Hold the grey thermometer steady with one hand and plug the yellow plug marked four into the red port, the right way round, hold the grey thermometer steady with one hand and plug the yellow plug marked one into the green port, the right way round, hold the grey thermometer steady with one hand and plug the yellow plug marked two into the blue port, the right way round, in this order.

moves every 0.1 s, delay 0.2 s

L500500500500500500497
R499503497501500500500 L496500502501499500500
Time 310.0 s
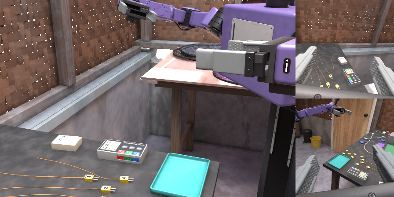C521 R495526508523507403407472476094e548541610 L527527368422507562562503578094e645548362

R498507492502499501500 L490499504502499500493
R496515483505497501500 L477498510504497501500
R493525471509495502500 L463497516507495502493
R491534461513494503500 L449499522509493501500
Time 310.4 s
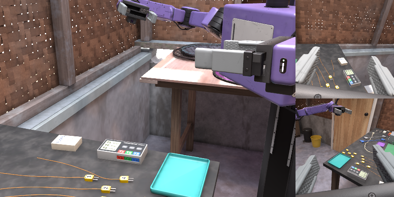C521 R495527507523508403407471475094e548540610 L525527369421506561562503579084e645547361

R489541453515493504500 L439504525511490499500
R489545450516492504500 L436514526510487495500
R489546449516492504500 L436525525508485491491
R489544451515492504500 L444533523505485488500
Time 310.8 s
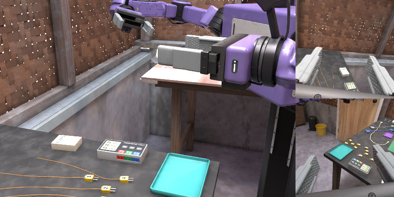C521 R492536496529520406410472467094e538533605 L512527375418500557557496582077e638544357

R490539456514493504500 L453536520503486487500
R491535461513494503500 L462536518501487487500
R494526472510496502500 L473527513500491490500
R497515484 L485516508
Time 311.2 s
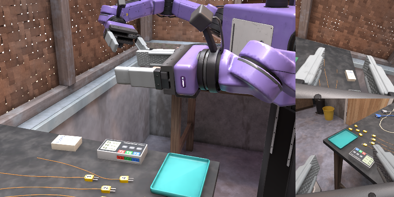C521 R488552479537538415415476452094e522524592 L491537383410509542540483590068e625539353

R499506493502500501500e496497493 Le494494499
Re499503500
Re500504500 L501499500500499500500e500493500
Le500494501
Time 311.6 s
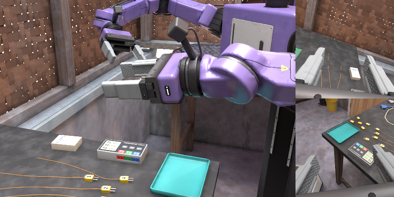C521 R487557473539544419417478449094e516521584 L486543385408515537534481592068e619537352

hold
Re500501500 Le500492500
hold
Le500490501
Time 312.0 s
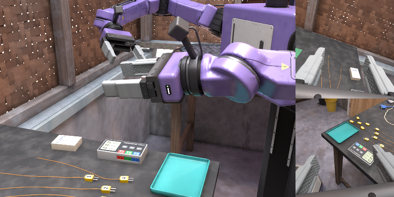C521 R487557473538544419417478449094e516521584 L486543386408515536533481592068e619535352

hold
Le499488502
hold
Le499486502
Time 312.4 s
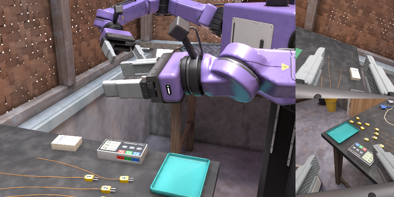C521 R487557473538544419417478449094e516521584 L486543386408515536533481592068e619533352

R498505493502499501500 L495508502499498497492
R494519478507496502500 L487525508497495491500
R491534463512494503500 L480543514496492484500
R488542453515492503500 L478555518494490480500
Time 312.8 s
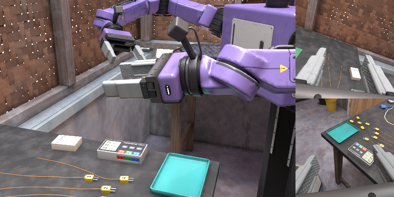C521 R487558472538545419417478448094e516522584 L485544386408516535532481593060e619528353

R487545450516492504500 L481559519493490478492
R487545450517492505500 L487559518492491478500
R488545450517492505500 L494557518491493478500
R488545450517492505500 L500555516490494477500
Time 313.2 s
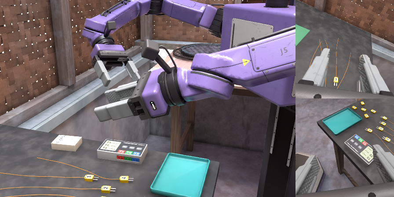C521 R483571458544558432423485438094e507519566 L478561392411538525519481596052e605510357

R487544450516492505500 L506554514490495477496
R488542452515493505500 L510551513489496477500
R490535459513494504500 L513549513490497478495
R493526469510496503500 L513545512490498479500
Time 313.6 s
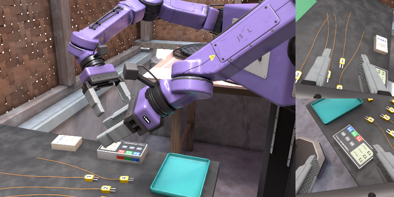C521 R479584444546570446429493430094e502522538 L478577396420558515509487599048e586493372

R495517480506497503500 L512539510491498482500
R497509489503499502500 L509530508493498486500
L506519506495499491500
hold
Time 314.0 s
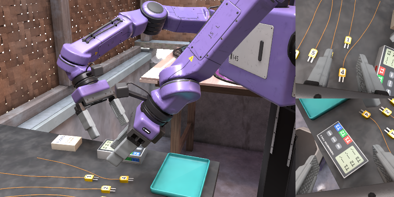C521 R477593432547578459434500425094e504531517 L482592400436577506504496600043e571486391

hold
L501501500500500499500
hold
hold
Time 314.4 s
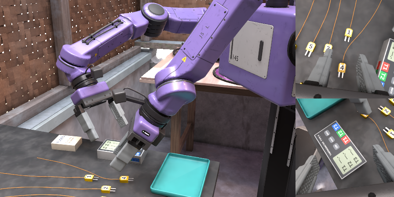C521 R476594431546579459434500425094e505532515 L483597401442582502503500600043e566485399

R500504501 L501505501500500500487
R500509501 L501511501
R501518501 L501521501
R500524501 L501527501
R500527501 L501526500
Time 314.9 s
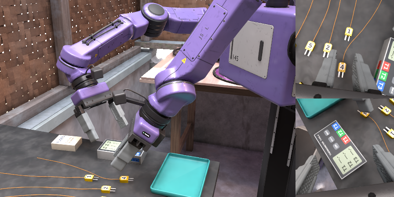C521 R476595431546579459434500425094e505532515 L484599401442582502503500600030e565486399

R500527501 L501520500
R501521500 L500512501
R501516501500500500497 L500505501
R500509501
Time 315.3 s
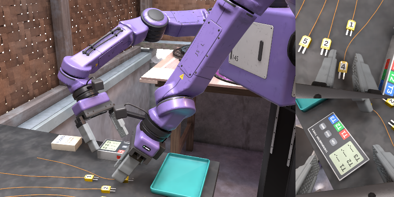C521 R476603432546579459434500425094e505537514 L484607401443582502503500600030e561491395

R499505503500499500494
R499501504
R498500505500498500492
R498499507500497500500
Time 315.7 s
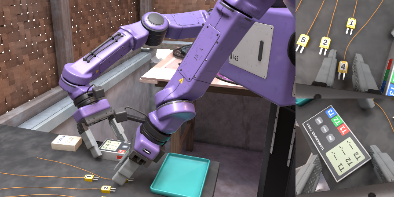C521 R476608432547579460434500425085e505539513 L484608402442582502503500600030e561492395

R498500508500496500490
R498500508500496500491
R498500507500497500490
R498500506500498500490
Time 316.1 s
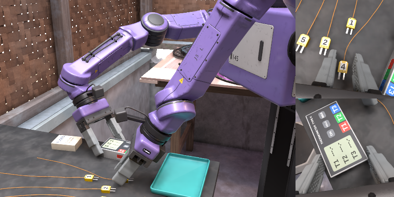C521 R476608434548579461437500423073e505540513 L484608402442582502503500600030e561492395

R499500505500498500490
R499500503500499500490
hold
hold
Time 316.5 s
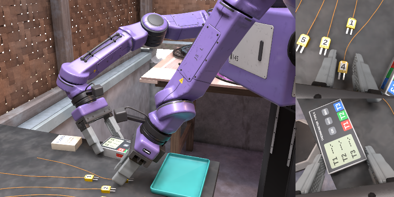C521 R475608436549579462439500421070e505540514 L484608402442582502503500600030e561492395

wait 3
R500500500500502500500e498499505
R500500500500505500500e495495511
R500500500500510500500e493491518
R500500500500514500500
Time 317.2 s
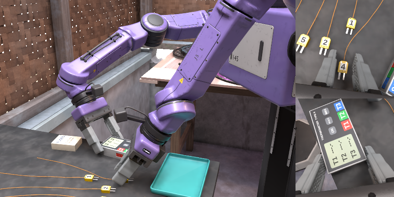C521 R475608436549579462439500421069e505540514 L484608402442582502503500600030e561492395

R500500500500514500500
R500500501500511500500
hold
R500500500500503500500
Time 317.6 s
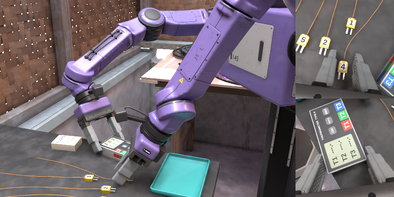C521 R475608436543579456429500429069e503536520 L484608402442582502503500600030e561492395

R500500500
hold
hold
hold
R500500500500500500510
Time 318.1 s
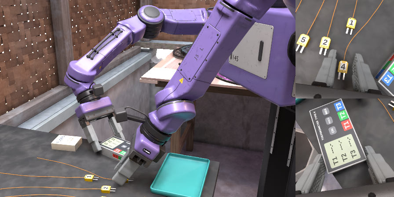C521 R475608436541579454426500433069e502534522 L484608402442582502503500600030e561492395

R500500500500500500509
hold
hold
R500499500500499500500
R501499500500496500500
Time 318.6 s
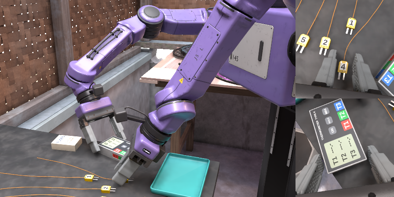C521 R475608436541579454425500433078e502534522 L484608402442582502503500600030e561492395

R501500500500492500500
R501500500500487500500
R501500500500485500500
R501500500500487500500
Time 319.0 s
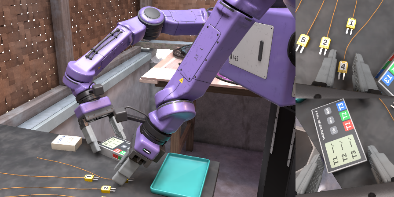C521 R475607436542579456428500431078e503535521 L484608402442582502503500600030e561492395

R501500500500491500500
R501500501500495500500
hold
hold
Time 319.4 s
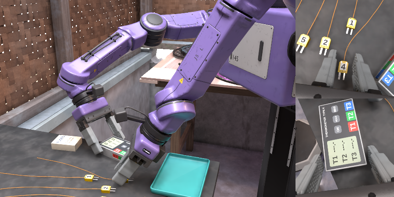C521 R475608436549579462439500421078e505540515 L484608402442582502503500600030e561492395

hold
R500500500500500500474
hold
hold
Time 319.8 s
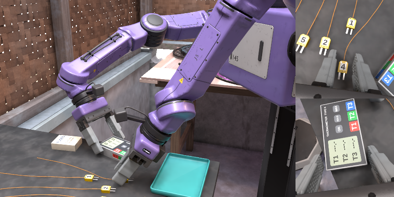C521 R475608437549579463440500420078e505540514 L484608402442582502503500600030e561492395

hold
hold
hold
L500500500500500500470
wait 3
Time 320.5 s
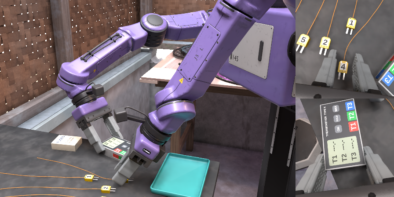C521 R475608437549579463440500420064e505540514 L484608402442582502503500600030e561492395

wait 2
Le502502493
Le504504487
Le506506483
Le506507481
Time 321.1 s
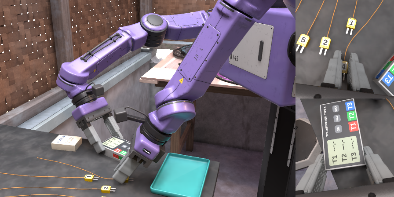C521 R475608437549579463440500420064e505540514 L484608402442582502503500600015e561493394

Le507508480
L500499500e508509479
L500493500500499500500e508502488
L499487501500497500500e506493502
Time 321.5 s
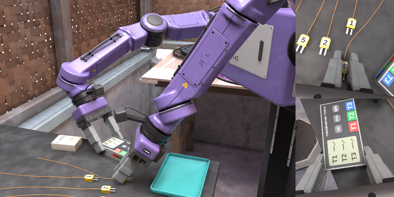C521 R475608437549579463440500420064e505540514 L484608402442582502503500600015e563495389

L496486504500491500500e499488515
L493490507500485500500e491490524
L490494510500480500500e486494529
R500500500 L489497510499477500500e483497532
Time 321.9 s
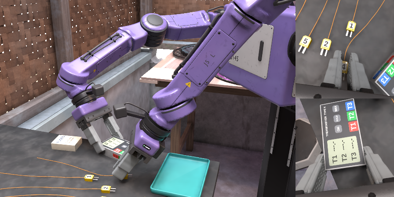C521 R475608436549579463440500420064e505540514 L483606402442582501501500600015e565494387

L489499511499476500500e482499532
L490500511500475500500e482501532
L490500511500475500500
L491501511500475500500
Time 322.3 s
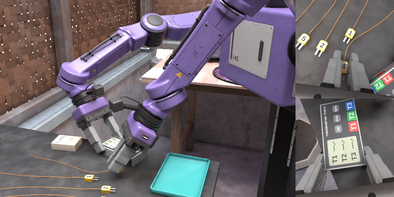C521 R475608437549579463440500420064e505540514 L480604404444582488479500598016e560492397

L491501511500476500500
L491501511500476500500
L491502512500476500500
L492501512500476500500
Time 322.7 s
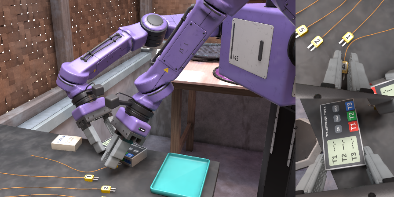C521 R475608437549579463440500420064e505540514 L477604408449582473453500588015e554494406

L494502513500478500500
L496503513500480500500
L499504512500486500500
L502503509
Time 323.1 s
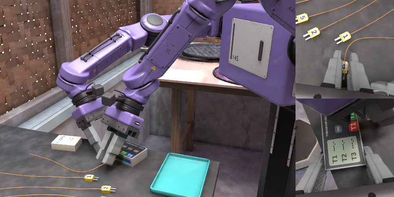C521 R475608437549579463440500420064e505540514 L474604412460582459429500570015e549498413

hold
hold
hold
hold
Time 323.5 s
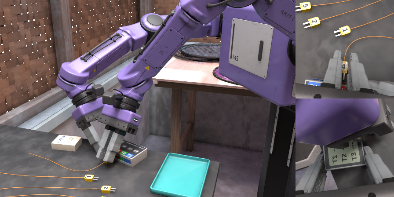C521 R475608437549579463440500420064e505540514 L474605415465582454421500561015e547501416

L501500502
L502501503500499500500
hold
L502501503
hold
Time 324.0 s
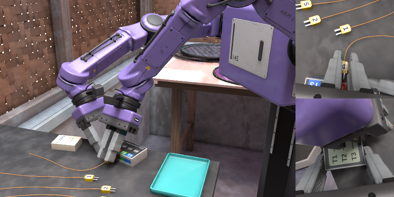C521 R475608437549579463440500420064e505540514 L475606416466582454420500560015e547501417

L502501502
hold
L501501502
L501501501
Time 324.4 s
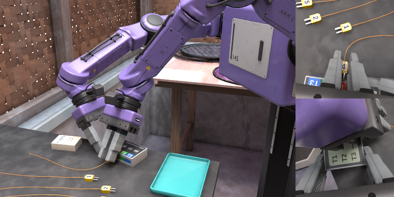C521 R475608437549579463441500420064e505540514 L475606416466582454420500560015e547501417

L501501502
R500500499 L502501502
L502500504
R499500498500501500500 L503500504
L503500505
R499500498500502500500
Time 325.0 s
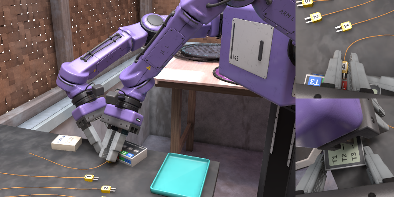C521 R475608437549579463441500420064e505540514 L475606417466582454420500560015e547500418

hold
L502500503
hold
hold
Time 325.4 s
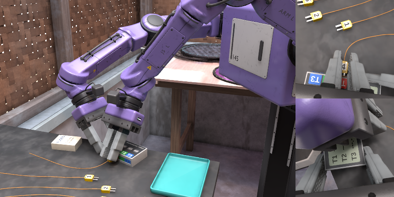C521 R475608437549579463441500420064e505541514 L476606417465581453420500560015e547500418

L502501503501500499500
R499500498 L503501503
R499500497500502500500 L504501505
R498500497 L504502506
R498500497500503500500 L505502507
L505502508
L506502508
L504502507
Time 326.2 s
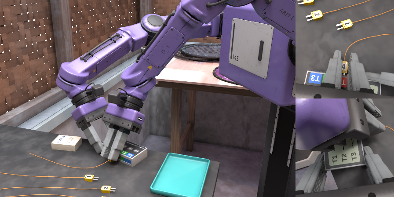C521 R475607437550579464441500419064e505541513 L476606418465581453420500560015e547500419

L504502506502500499500
hold
L502501504
R499500497499502500500 L500501501
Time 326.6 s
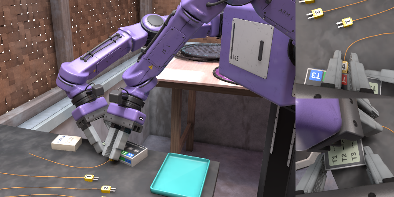C521 R475607437550579464441500419064e505541514 L477606419465581453420500560015e547500419

R499500498499501500500 L499501499
L498500497
R500500499 L498500497
hold
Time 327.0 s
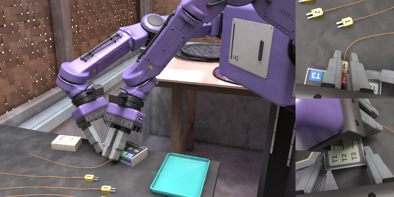C521 R475608437549579463440500420064e505541514 L477606418466582454420500560015e547500418

hold
R501500501500499500500
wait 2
L499500499500500500510
L499500499500500500509
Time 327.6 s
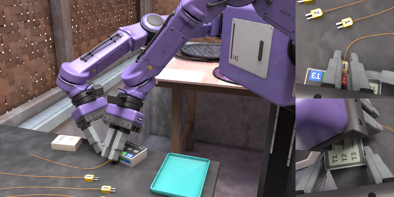C521 R475608436549579463440500420064e505540514 L477606418466582455420500560015e547500417

hold
hold
L501495499
L502488497500501500500
L499483493500506499500
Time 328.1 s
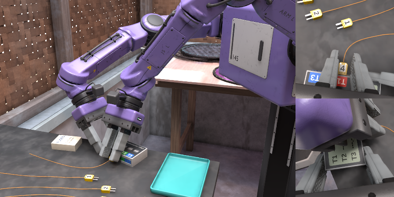C521 R475608436549579463441500420064e505540514 L476606418466582455420500560024e547500417

L493484486501513498500
L487488481501519497504
L484491477501523496500
L482493476501524496500
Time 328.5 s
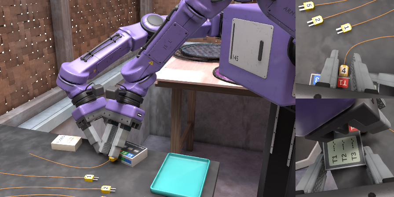C521 R475608437549579463441500420064e505540514 L476602417465583456422501562024e549497414

L482493476502525496500
L483495479502525497500
L485496483502525497500
L487497488502525497503
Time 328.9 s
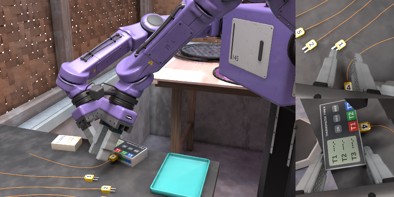C521 R475608437549579463441500420064e505540514 L470599409459585468443503582028e552497403

L489499493502525496500
L490500496502525496500
L491501498502525497500
L492502498502525497507
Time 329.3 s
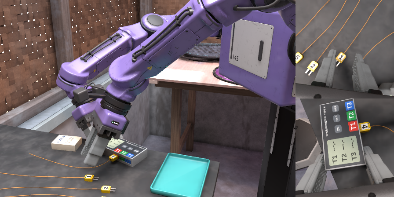C521 R475608436549579463441500420064e505540514 L466598404455588483468502595031e555501392

L492502499501525497500
L493501499501522497500
L495501499501518498500
L497501499501512498500
